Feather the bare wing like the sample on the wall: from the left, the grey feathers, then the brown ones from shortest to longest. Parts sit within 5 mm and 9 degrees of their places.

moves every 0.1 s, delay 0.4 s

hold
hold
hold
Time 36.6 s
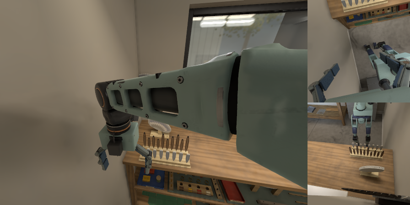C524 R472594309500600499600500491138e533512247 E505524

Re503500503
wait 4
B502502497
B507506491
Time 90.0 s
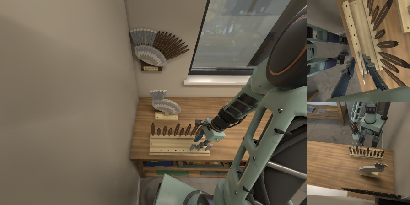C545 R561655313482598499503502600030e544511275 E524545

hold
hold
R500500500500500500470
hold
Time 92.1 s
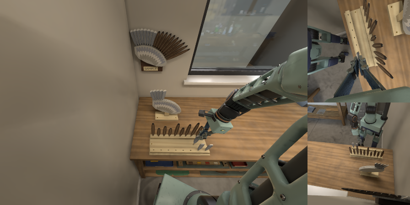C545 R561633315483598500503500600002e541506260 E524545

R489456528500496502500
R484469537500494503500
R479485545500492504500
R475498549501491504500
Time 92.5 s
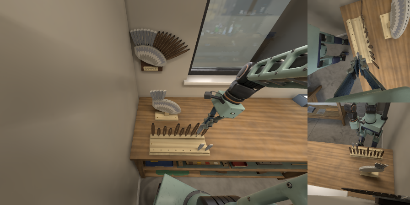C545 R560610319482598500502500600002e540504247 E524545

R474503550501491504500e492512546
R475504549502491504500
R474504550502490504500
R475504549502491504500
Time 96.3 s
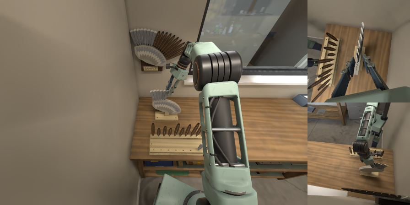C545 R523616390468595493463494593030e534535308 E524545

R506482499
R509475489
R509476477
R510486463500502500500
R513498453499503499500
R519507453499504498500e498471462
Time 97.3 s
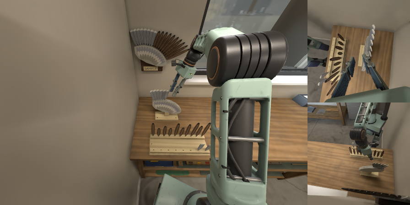C545 R529606375469595495465494593030e536522294 E524545

R531514458499508496500
R532514458498508497500
R532514459498507497500
R532514460498507496500
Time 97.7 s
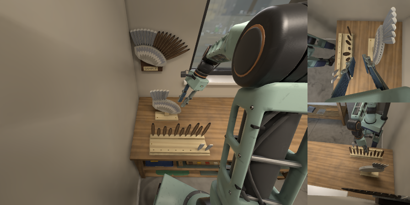C545 R539611358471596497474495596030e537513280 E524545

R531513460498508496500
R531517460499508497500
R529522463499507497500
R525530468498506497500
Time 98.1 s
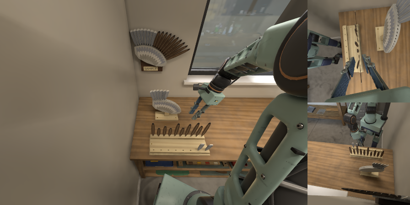C545 R554618337476597499487498599030e540508268 E524545

R519538475499504498500
R511544485499503498500e504509527
R505546493e505513536
R501542498e507514535
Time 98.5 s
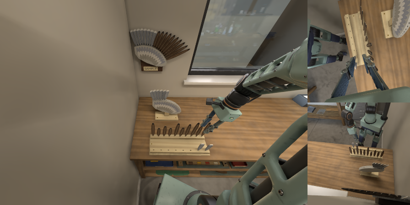C545 R566625322479598500497499600030e542506261 E524545

R501537499
R501528500
R500520500
R499510500
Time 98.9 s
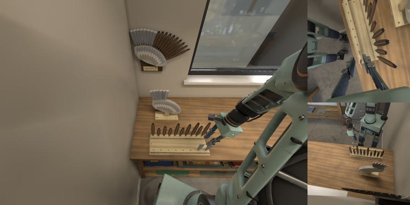C545 R573644313482598500503501600030e545509271 E524545

hold
hold
R500500500
R500500500500500500470
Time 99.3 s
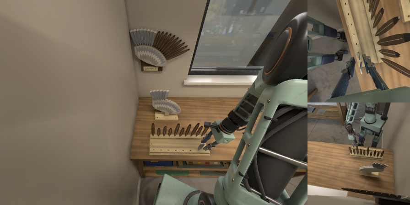C545 R573658312482598500503501600030e549515282 E524545

R500500500
hold
hold
hold
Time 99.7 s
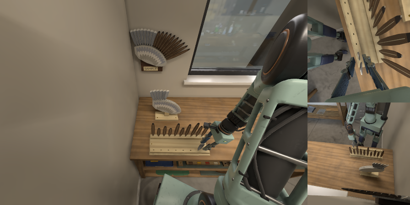C545 R573658312483598500503501600030e549515282 E524545

hold
R500499500
R500492500
R500482500
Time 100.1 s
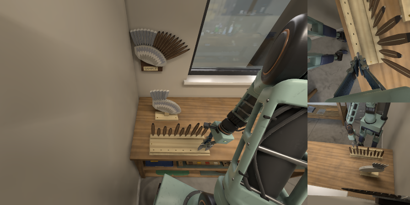C545 R573658312482598500503501600003e549515282 E524545

R500470501
R500460503
R500453505
R500450506
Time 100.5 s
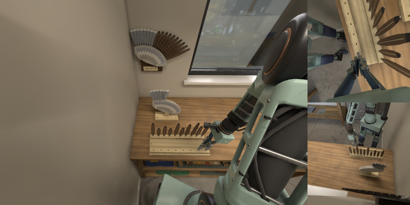C545 R573657312482598500503501600002e549514281 E524545

R500450506
R500449507
R498450509
R497450512500499501500
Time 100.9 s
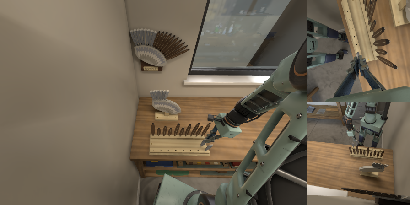C545 R573640314483599501503500600002e544508268 E524545

R493453518500498502500
R489458524500496503500
R483470533500494504500
R478484540501493504500
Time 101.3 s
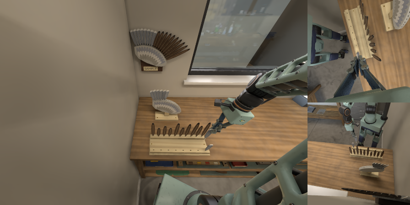C545 R573619317483599500503500600002e542505254 E524545

R474496545501492505500
R473503546501491505500e495511540
R473505545502492505500e494513539
R472505545503492505500
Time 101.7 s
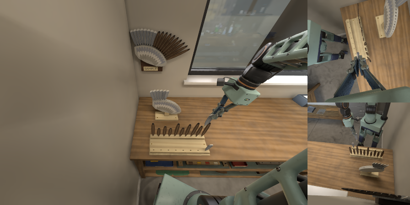C545 R569601327480598500498500600002e541505255 E524545

R474505544502492505500
R474505544502492505500
R474505545502492506500
R473504544502492506500
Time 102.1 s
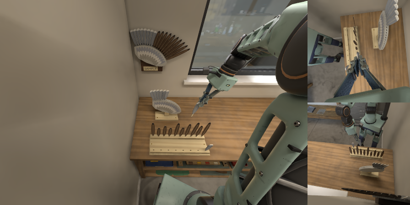C545 R557600346473596497485498599002e540509271 E524545

R474505543502493505500
R475506541502494504500
R476508537502495503500
R478509533e495526526
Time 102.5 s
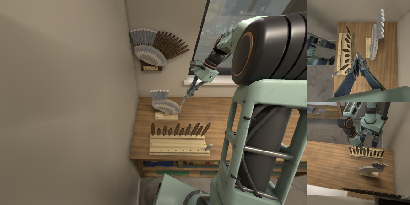C545 R546602365467594495473495596002e540518288 E524545

R483510522e494518517
R490511510501500501500e496508507
R496506503
hold
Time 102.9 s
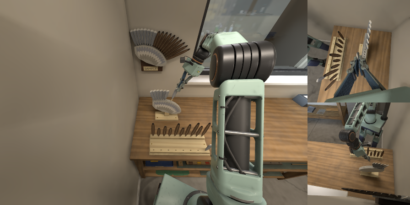C545 R535605383462592493464492593002e540530303 E524545

hold
hold
hold
R500502500
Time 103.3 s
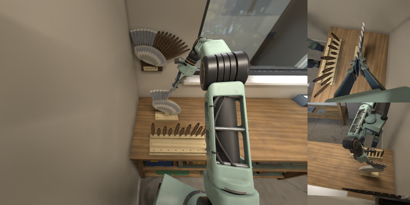C545 R530609389461592494463491593002e539536309 E524545

R499503500500500499500
R498504500
R499504500
R499505500
R499506500
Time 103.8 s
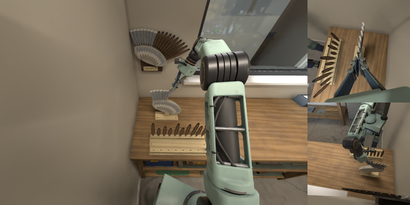C545 R530609390461592494463491593002e539536308 E524545

R499504500
hold
hold
R498508500
